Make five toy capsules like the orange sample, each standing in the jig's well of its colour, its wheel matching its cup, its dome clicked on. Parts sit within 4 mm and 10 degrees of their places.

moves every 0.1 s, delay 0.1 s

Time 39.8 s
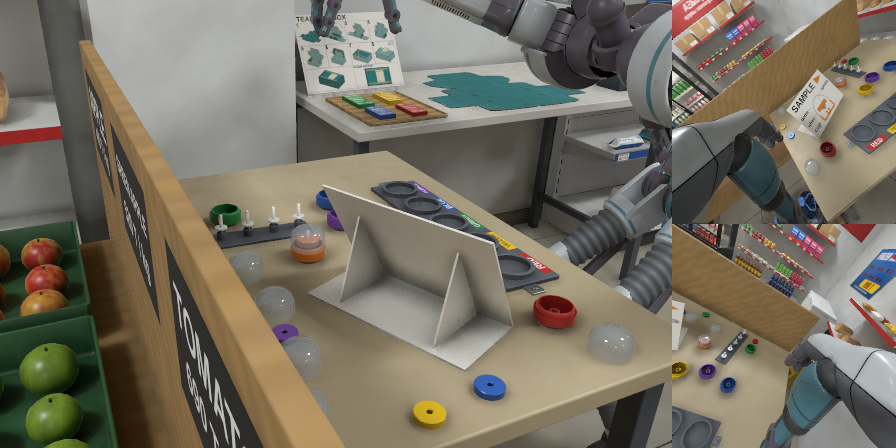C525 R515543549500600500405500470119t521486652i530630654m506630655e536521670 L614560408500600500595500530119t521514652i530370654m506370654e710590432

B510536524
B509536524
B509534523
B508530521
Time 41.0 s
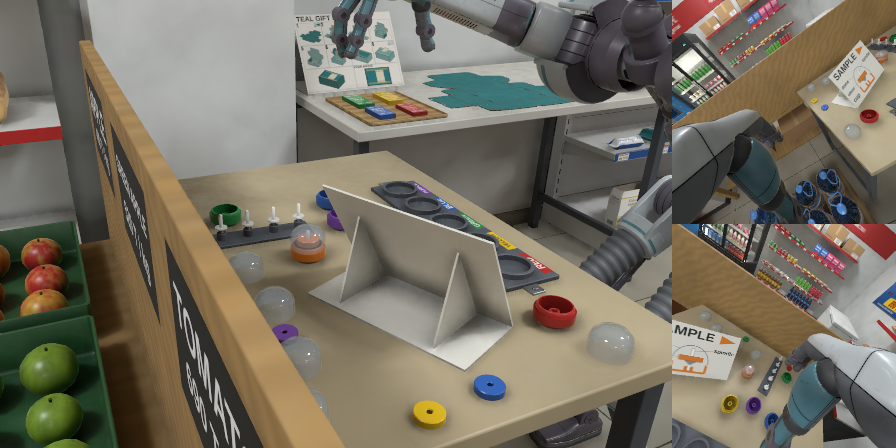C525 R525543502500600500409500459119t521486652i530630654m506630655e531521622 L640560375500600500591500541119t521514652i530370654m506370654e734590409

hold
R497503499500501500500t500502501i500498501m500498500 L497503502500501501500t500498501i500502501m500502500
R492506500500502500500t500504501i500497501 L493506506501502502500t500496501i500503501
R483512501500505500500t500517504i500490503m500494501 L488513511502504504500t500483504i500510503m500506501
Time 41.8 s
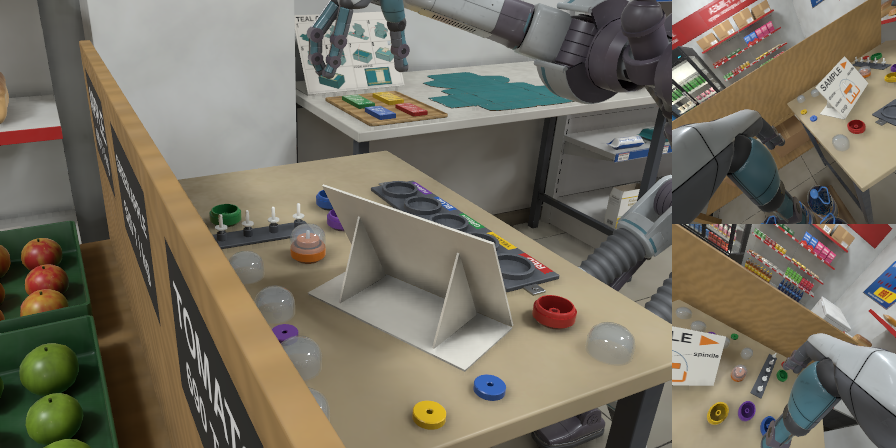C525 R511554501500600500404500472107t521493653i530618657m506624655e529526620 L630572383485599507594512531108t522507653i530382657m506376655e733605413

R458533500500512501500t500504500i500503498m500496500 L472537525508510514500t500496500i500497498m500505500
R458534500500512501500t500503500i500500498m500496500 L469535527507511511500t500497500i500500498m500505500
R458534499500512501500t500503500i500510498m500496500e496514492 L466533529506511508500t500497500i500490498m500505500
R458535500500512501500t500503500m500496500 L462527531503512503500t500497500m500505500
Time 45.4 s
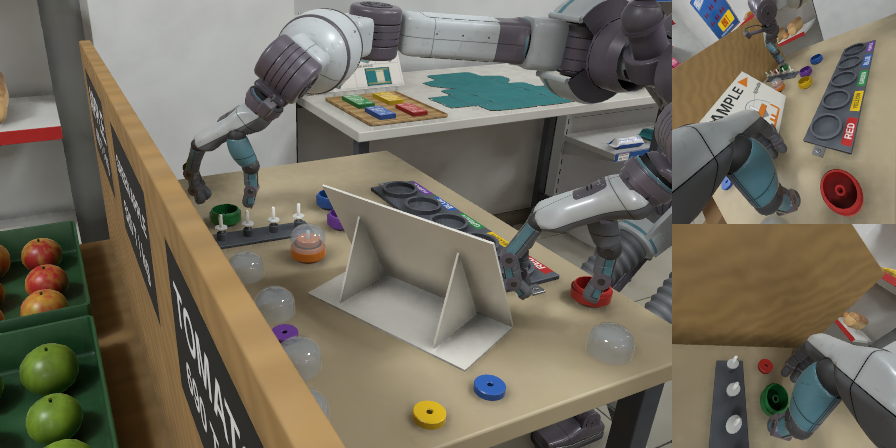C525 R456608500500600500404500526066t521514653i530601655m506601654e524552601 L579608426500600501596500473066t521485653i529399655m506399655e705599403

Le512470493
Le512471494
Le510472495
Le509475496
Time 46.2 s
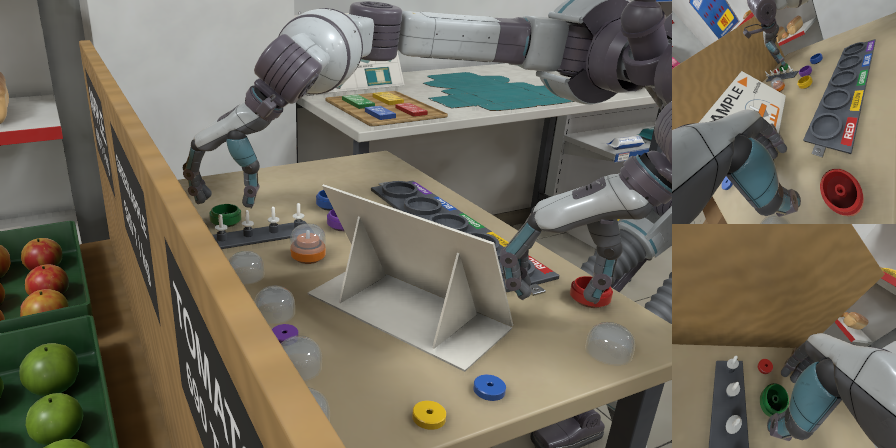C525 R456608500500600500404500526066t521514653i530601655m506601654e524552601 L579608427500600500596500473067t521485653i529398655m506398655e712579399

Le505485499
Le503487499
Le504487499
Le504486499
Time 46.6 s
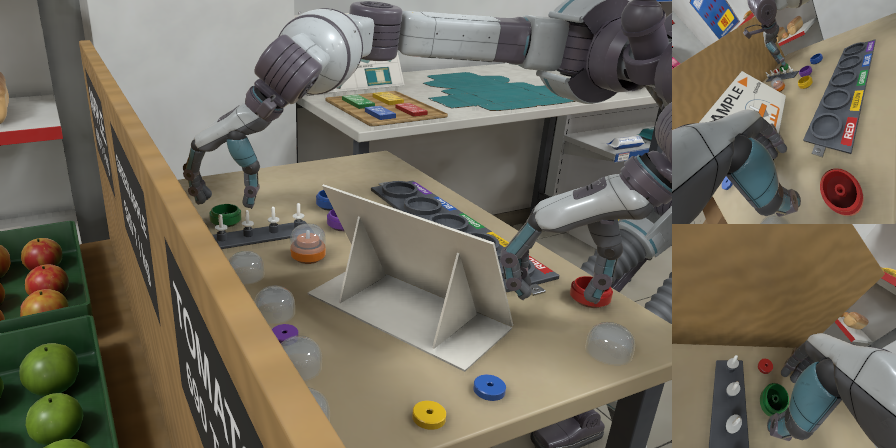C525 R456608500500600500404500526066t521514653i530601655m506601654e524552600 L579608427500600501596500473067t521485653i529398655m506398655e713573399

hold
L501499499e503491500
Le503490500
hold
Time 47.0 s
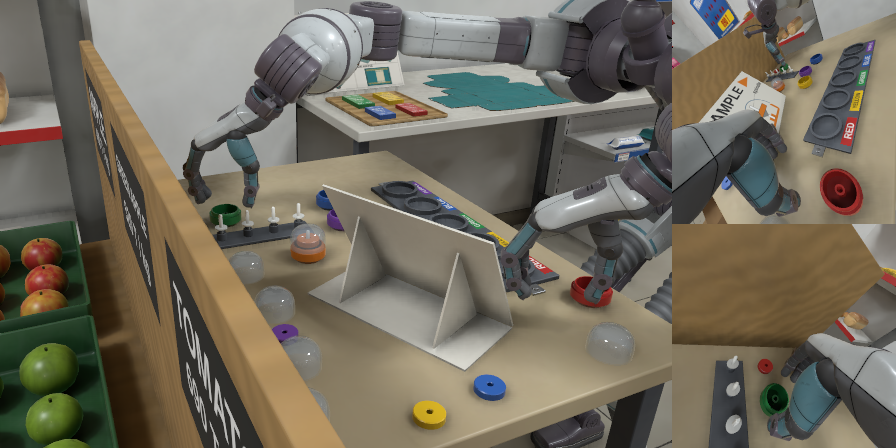C525 R456607500500600500404500526066t521514653i530601655m506601654e524552600 L579608426500600501596500473067t521485653i529398655m506398655e714569398

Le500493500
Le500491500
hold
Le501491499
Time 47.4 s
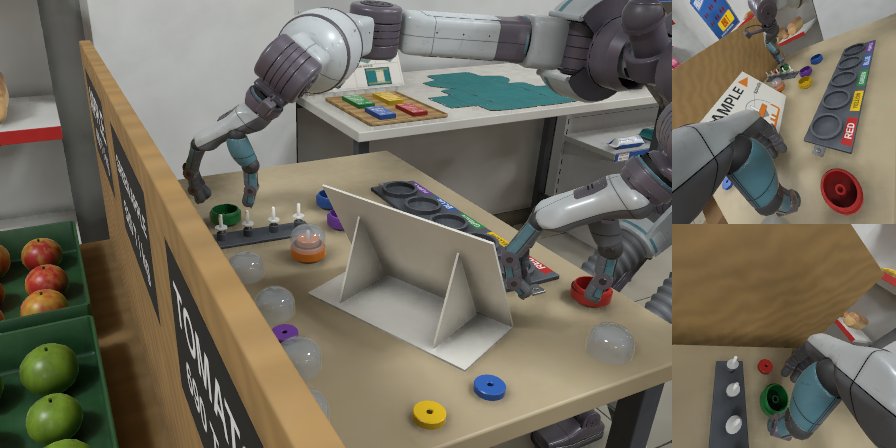C525 R456608500500600500404500526066t521514653i530601655m506601654e524552600 L579608426500600501596500473067t521485653i529398655m506398655e715566398

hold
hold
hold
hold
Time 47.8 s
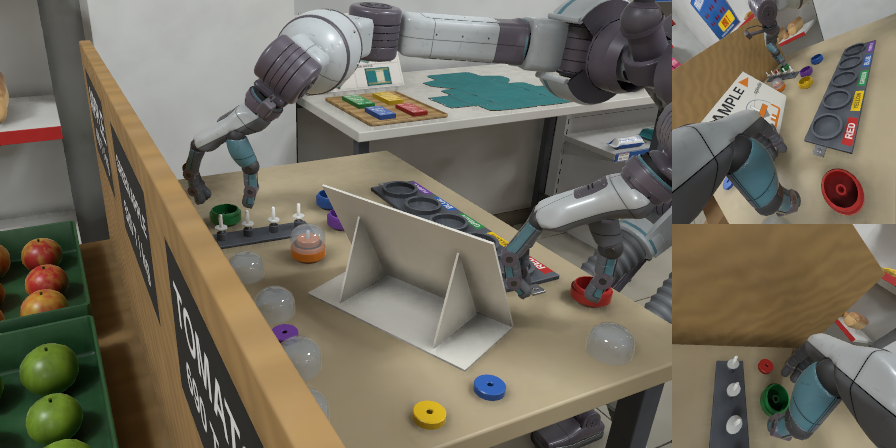C525 R456607500500600500404500526066t521514653i530601655m506601654e524552601 L579608426500600501596500473067t521485653i529398655m506398655e715564398

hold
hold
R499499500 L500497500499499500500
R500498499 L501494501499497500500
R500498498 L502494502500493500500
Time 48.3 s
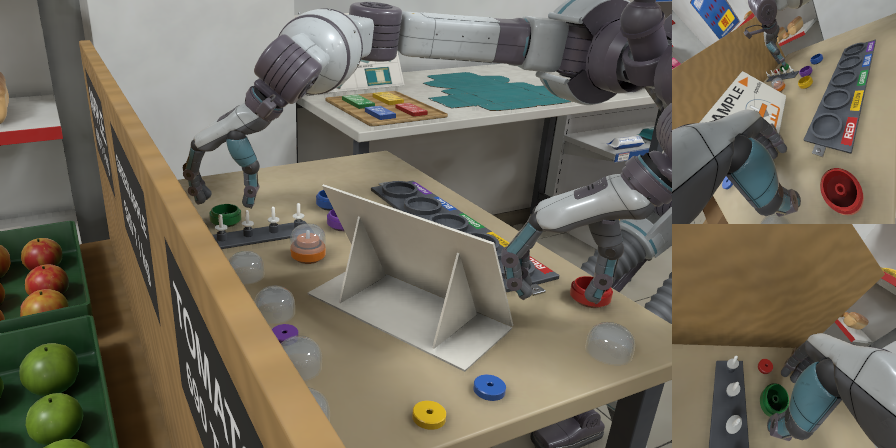C525 R456607500500600500404500526066t521514653i530601655m506601654e524552600 L579607426500600500597500474067t521485653i529398655m506398655e715564398

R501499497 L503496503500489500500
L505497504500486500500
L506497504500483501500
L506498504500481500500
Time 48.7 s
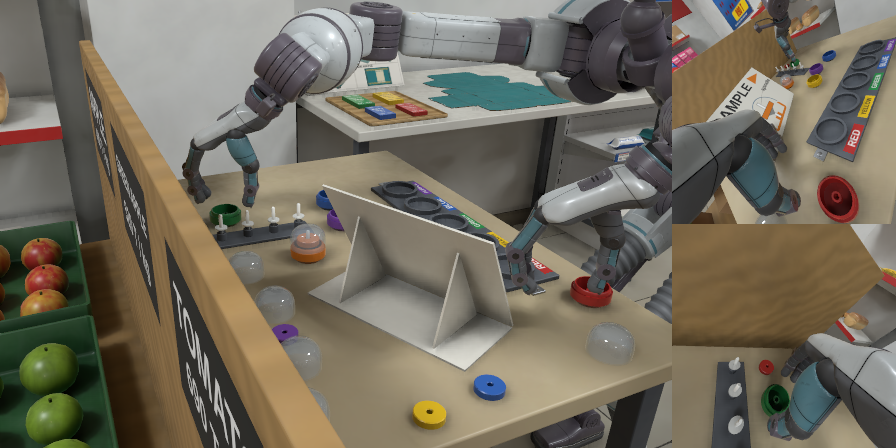C525 R456607499500600500404500526066t521514653i530601655m506601654e524552600 L581605428500600500600500491067t521485653i529398655m506398655e718563399

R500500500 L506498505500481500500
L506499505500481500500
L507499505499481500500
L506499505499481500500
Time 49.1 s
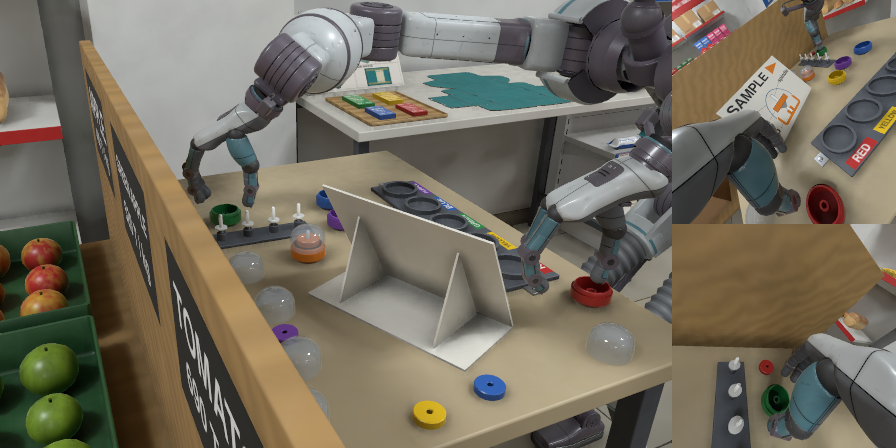C525 R456607499500600500404500526066t521514653i530601655m506601654e524552600 L584605429500600501598500519067t521485653i529398655m506398655e719563399

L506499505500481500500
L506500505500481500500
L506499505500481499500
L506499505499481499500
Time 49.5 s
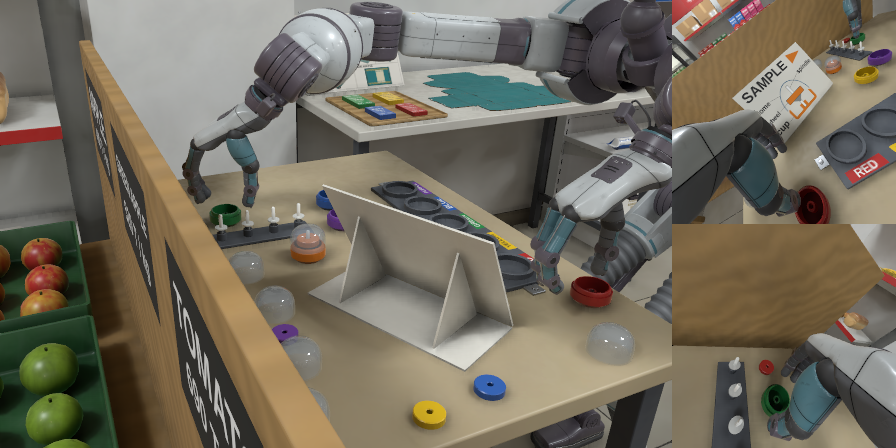C525 R456607499500600500404500526066t521514653i530601655m506601654e524552600 L586604431499600500589501546067t521485653i529398655m506398655e716563399

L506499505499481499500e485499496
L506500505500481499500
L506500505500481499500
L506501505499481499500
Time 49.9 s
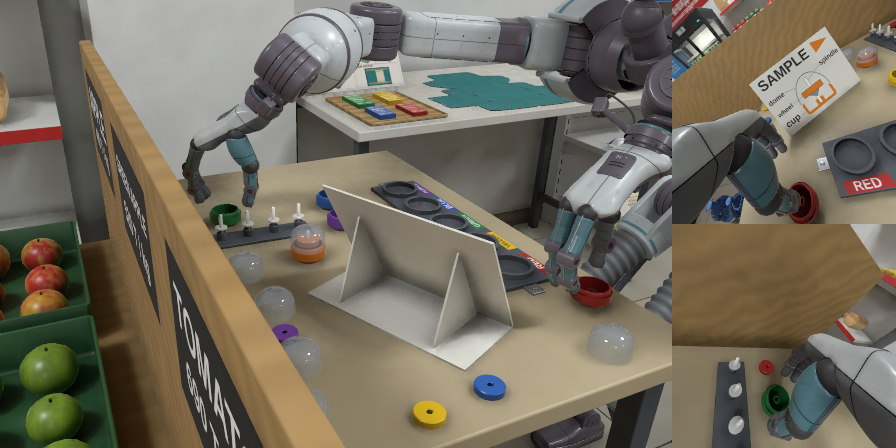C525 R456607499500600500404500526066t521514653i530601655m506601654e524552599 L589604433499600501573500569067t521485653i529398655m506398655e710564397

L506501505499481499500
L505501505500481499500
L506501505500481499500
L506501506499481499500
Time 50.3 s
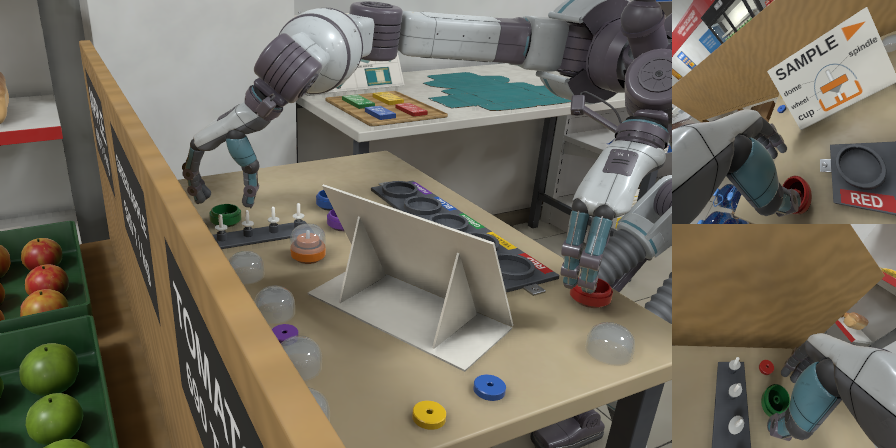C525 R456607499500600500404500526066t521514653i530601655m506601654e524552600 L591604435499600501551500586067t521485653i529398655m506398655e701565396

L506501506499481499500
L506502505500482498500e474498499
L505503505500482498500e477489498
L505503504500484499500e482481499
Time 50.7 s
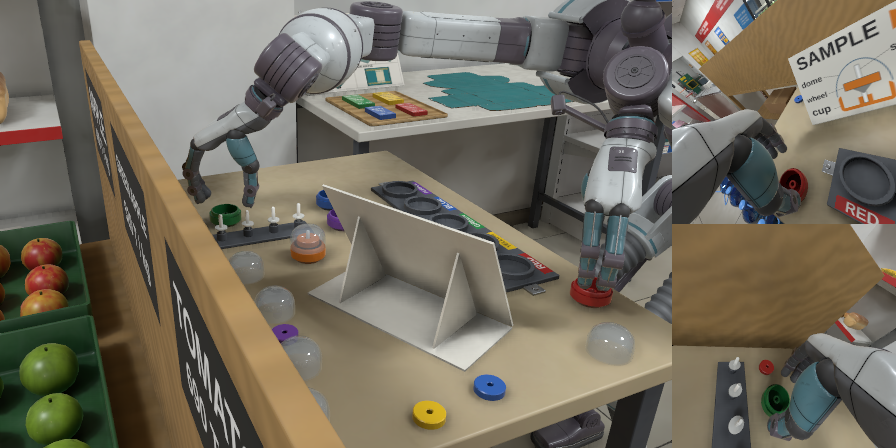C525 R456607499500600500404500526066t521514653i530601655m506601654e524552599 L594605437499600500525500597067t521485653i529398655m506398655e692564395

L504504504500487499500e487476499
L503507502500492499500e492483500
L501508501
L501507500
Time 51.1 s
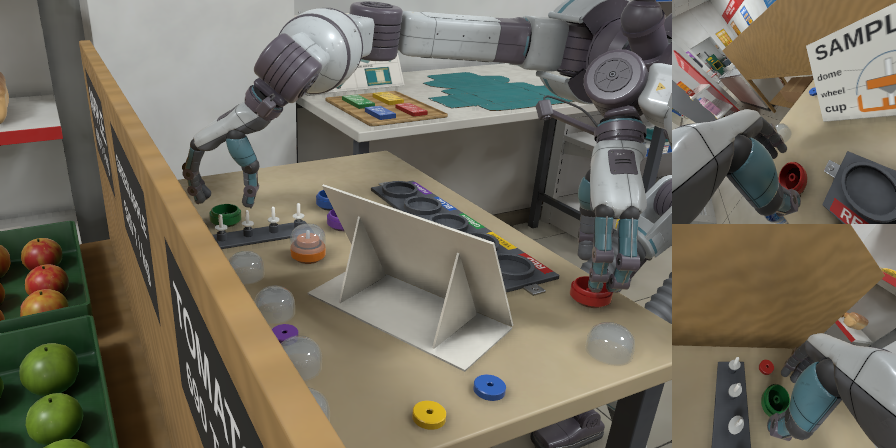C525 R456607499500600500404500526066t521514653i530601655m506601654e524552600 L595607438499600500509501600067t521485653i529398655m506398655e688558395

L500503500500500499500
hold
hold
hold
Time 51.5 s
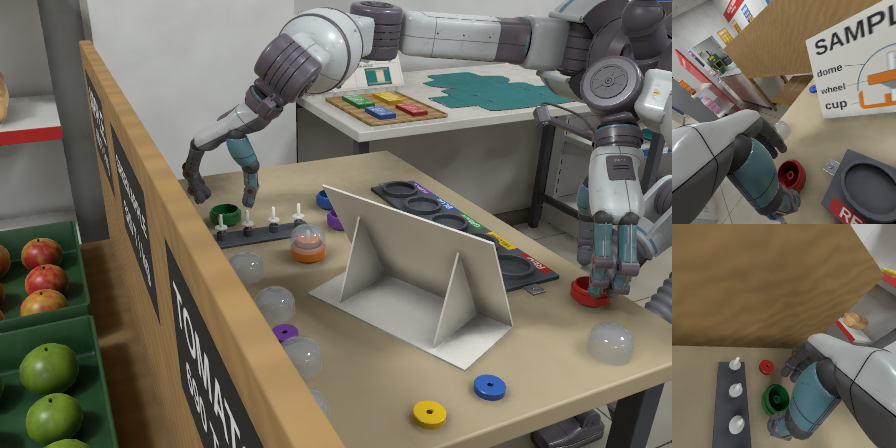C525 R456607499500600500404500526066t521514653i530601655m506601654e524552599 L595608438500600500509500600067t521485653i529398655m506398655e688558395

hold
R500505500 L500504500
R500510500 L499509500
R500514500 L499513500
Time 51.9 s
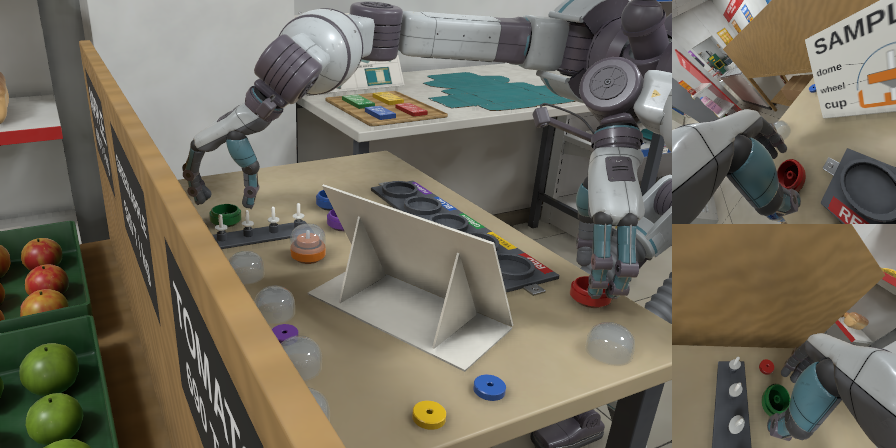C525 R456609499500600500404500526066t521514653i530601655m506601654e524553600 L595610439500600500509500600067t521485653i529398655m506398655e688559395

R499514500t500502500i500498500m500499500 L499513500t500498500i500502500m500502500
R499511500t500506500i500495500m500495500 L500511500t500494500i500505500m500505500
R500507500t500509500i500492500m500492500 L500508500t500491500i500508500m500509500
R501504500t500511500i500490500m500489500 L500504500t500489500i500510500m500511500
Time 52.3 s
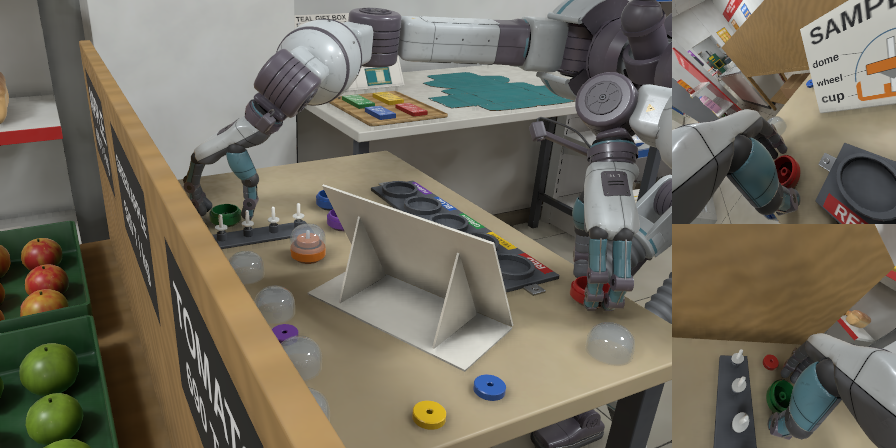C525 R456614499500600500404500526057t521519653i530597655m506597654e524556599 L595615438500600500509500600058t521481653i529403655m506403655e688561395

Rt500511500i500489500m500489500 Lt500490500i500511500m500511500
Rt500498500i501500500m500493500 Lt500502500m500501500
Rt500504499i500498499m500501499 Lt500496499i500502499m500500499
Rt501511498i500496499m500501499 Lt501489498i500504498m500501498
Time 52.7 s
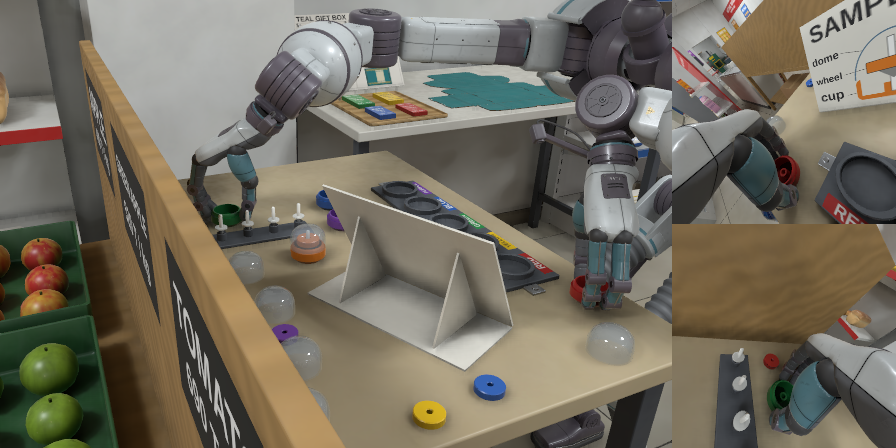C525 R456614499500600500404500526051t521520653i530592655m506591655e524556600 L595615439500600500509500600051t521480653i529410655m506408655e688561395

Rt501516498i500492499m500500499 Lt501483497i500505498m500503498
Rt501513498m500497499 Lt501486498i500507499m500504499
Rt501514498i500490498m500494499 Lt501486498i500509499m500506499
Ri499489498
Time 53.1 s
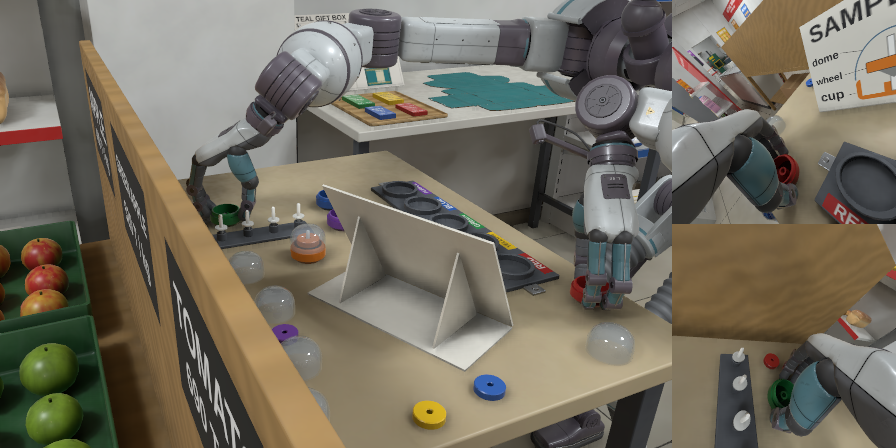C525 R456614499500600500404500526048t521524653i530592655m506593654e524556600 L595615438500600500509500600049t522476653i530408654m506407654e688561395

R499497500 L500496500500501500500t501487498
R500494501 L500492501500502500500
R505489503500499500500 L498491502500506500500
R512486505500497500500e500489514 L495492504500510500500
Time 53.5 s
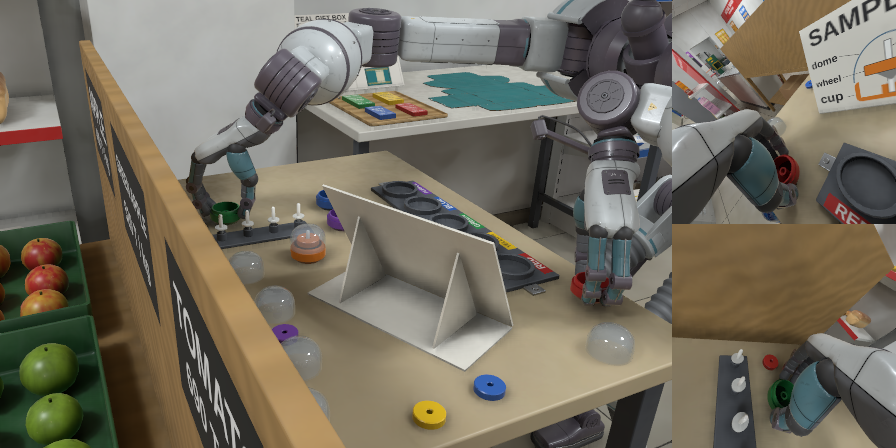C525 R456612500500600500403500526048t521523653i530592654m505592654e524555601 L595613439500600500513500599048t522477653i530408655m506408654e688560395

R520485508499494500500 L493492506500515500500
R528486511500491500500 L492493507500518500500
R535488512500489499500 L492494507500519500500e512496500
R539489511500489499500 L491495507501519501500e513496501
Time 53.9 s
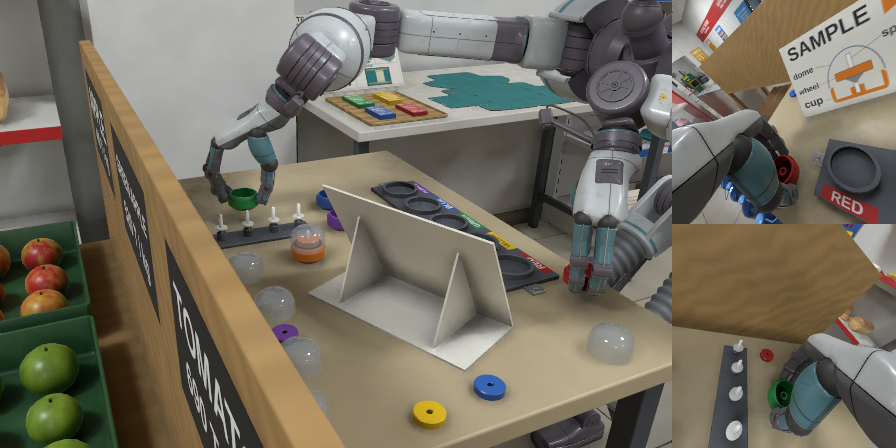C525 R467606504499600500401499514048t521523653i530592654m505592654e524552612 L592610441501600499537500593048t522477653i530408655m506408654e691559395

R541490510500488499500e502493530 L491495507501519501500e513496501
R543491509500487499500e503492529 L492496507500519500500
R543492507500487499500 L492496507500519501500
R543494505500487499500 L492496507501519501500
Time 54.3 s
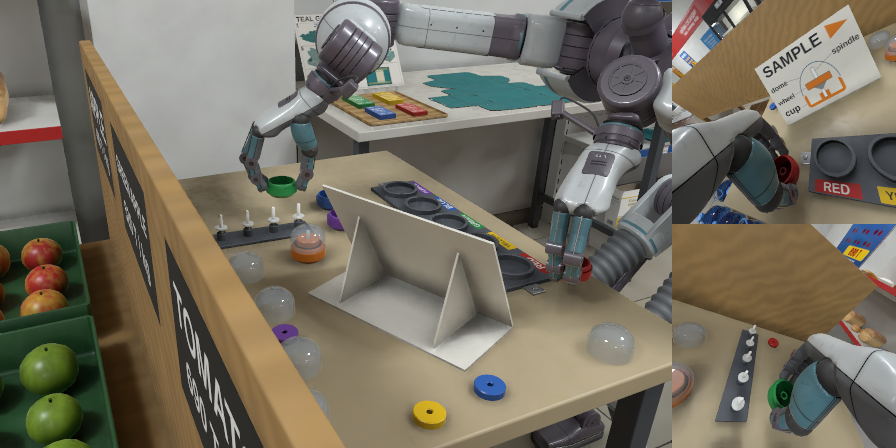C525 R485602508498600500400498496048t521523653i530592654m505592654e525549624 L588608445500600499561500579048t522477653i530408655m506408654e696557396

R544496503500487498500 L492497507501520501500
R544496502501487498500e502498515 L491497507501520500500
R544496500501487499500e502495512 L491497507501519500500
R543496498500486499500e502496509 L491497507501519501500
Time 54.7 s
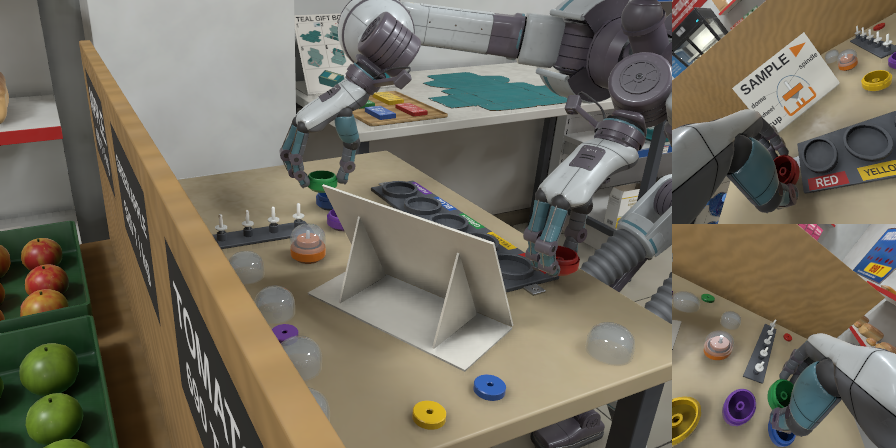C525 R503601509499600500403499478048t521523653i530592654m505592654e526548630 L584607448501600500581500559048t522477653i530408655m506408654e700558396

R544496496500486499500e501498507 L491496507500519501500
R544498495500487499500e501498503 L492498507500519501500e506501501
R543499493500487499500e500499500 L491498507501519500500e507499500
R543497491500487499500e500497497 L491497506501519501500e505497501
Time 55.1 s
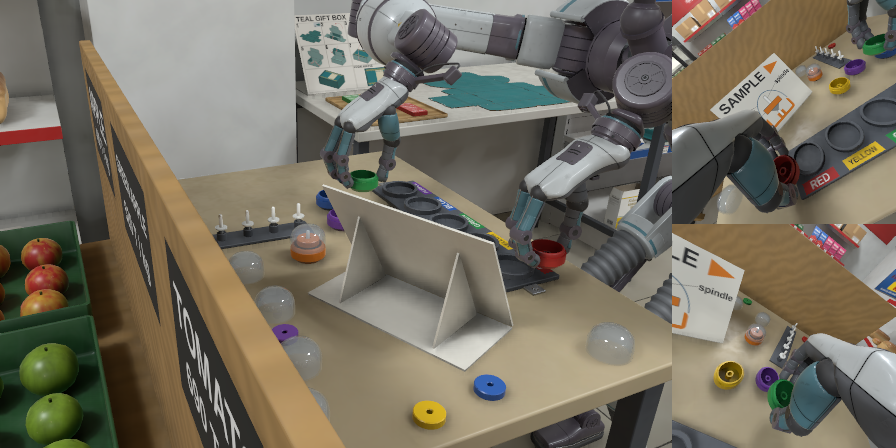C525 R521599507499600500409499459048t521523653i530592654m505592654e526547632 L580605451500600499594500535048t522477653i530408655m506408654e702558396

R544501490500487498500e499500493 L492499507501519500500e503500500
R542501489500487499500e499499491 L492498507501520500500e501499500
R541503487500487499500e498500488 L491498507501520500500
R541504485500487499500e498501482 L491500507501519501500
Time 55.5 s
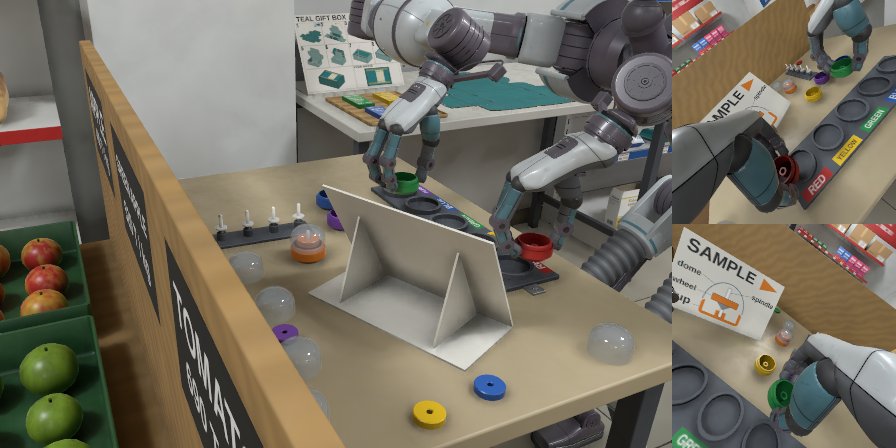C525 R539600502499600500418499443048t521523653i530592654m505592654e525547628 L577604454501600499600500506048t522477653i530408655m506408654e702558396

R537506484500488499500e498502480 L491500507501518501500
R532507485500490499500 L491500506501518500500
R524511489500493499500 L492502505501516500500
R515513492500495500500 L493504505501513500500
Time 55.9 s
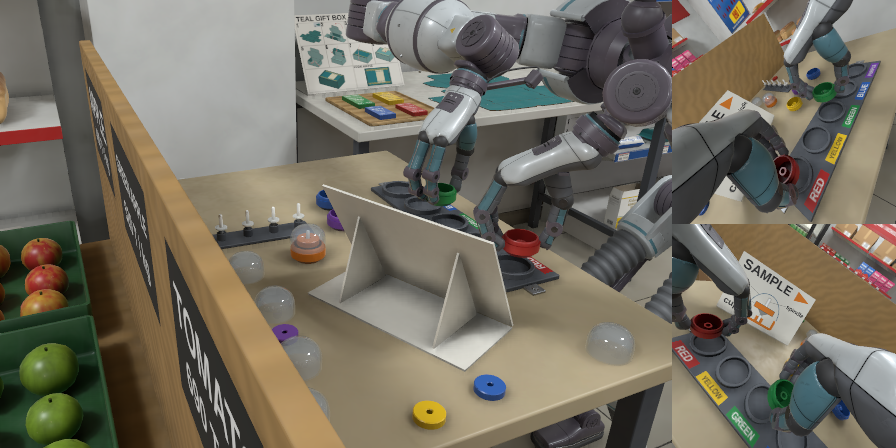C525 R553603497500600500427500431048t521523653i530592654m505592654e524548620 L573604456500600500598500481048t522477653i530408655m506408654e699559396

R506512496 L497508503500508500500
R502509499 L499509502
R501505500499500499500 L500507500
L500502500
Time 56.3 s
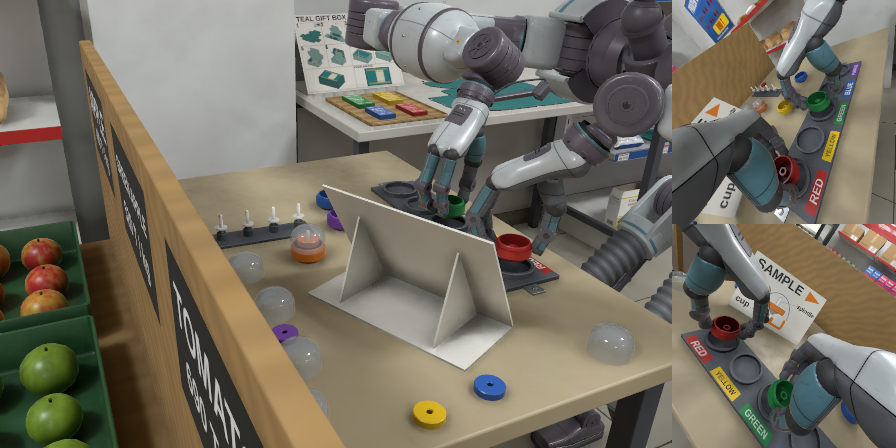C525 R555607496500600500429500430048t521523653i530592654m505592654e524550619 L572607457500600500596500473048t522477653i530408655m506408654e698560396

hold
hold
hold
R500502499 L501503500
R500505498t500514498 L501506501
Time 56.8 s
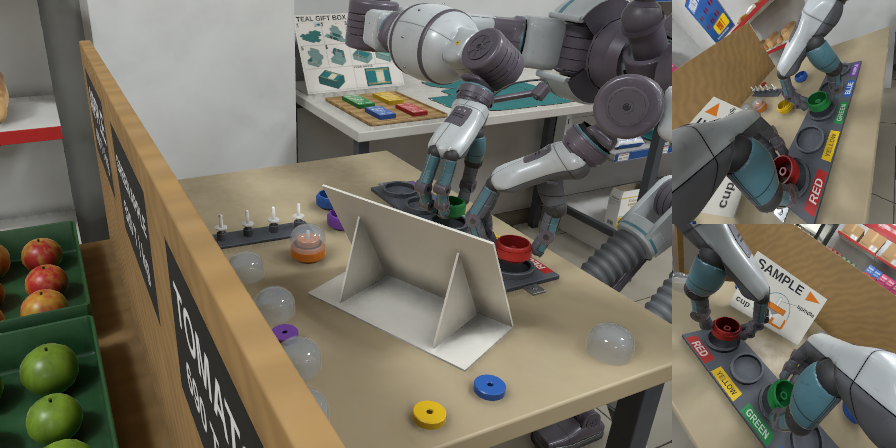C525 R555607495500600499429500430048t521523653i530592654m505592654e524551619 L572608457500600500596500474048t522477653i530408655m506408654e698560396

R500508498 L501508501
R500508499 L500508500
R500507500 L500507500
R500505500 L500505500
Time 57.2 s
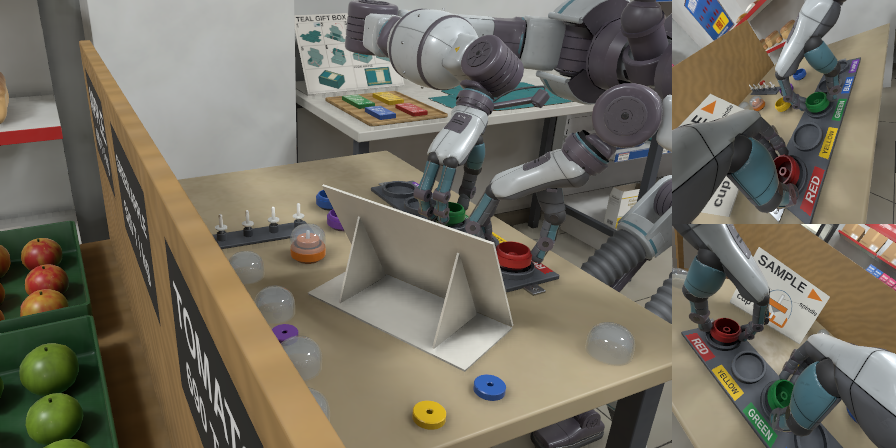C525 R555610495500600500429500430048t520523653i530592654m505592654e524553618 L572611457500600500596500474048t522477653i530408655m506408654e698561396

hold
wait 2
R501501500t500507499i500495499m500497499 L500501500t500493499i500504499m500503499
Rt501500500i500499500m500499500e500497500 Lt500501500i500501500m500501500
R500501500t500499500i500501500m500501500 Li500499500m500499500
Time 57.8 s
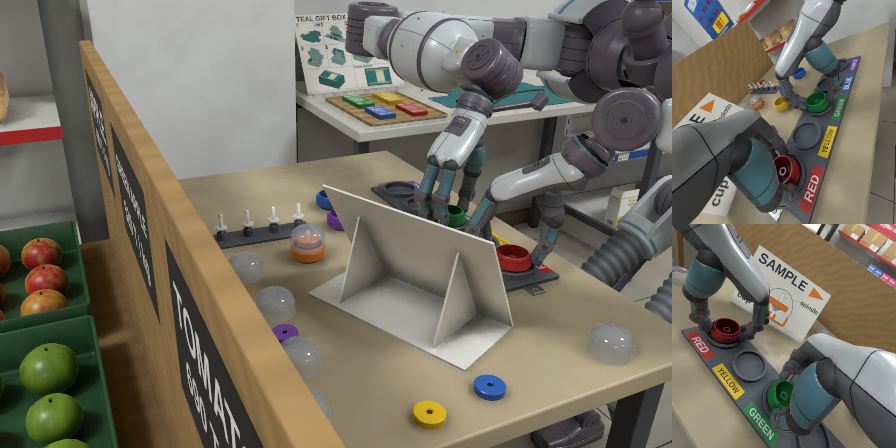C525 R555611495500600500429500430049t520523653i530592654m505592654e524554618 L572612458500600500596500474049t522477653i530408654m506408654e698561396

hold
Rt499500500i500501500m500502500 Lt500499500i500498500m500498500
Rt500501500 Li500499500m500499500
R500495500t500497500i500504500m500504500 L500498500t500503500i500496500m500495500
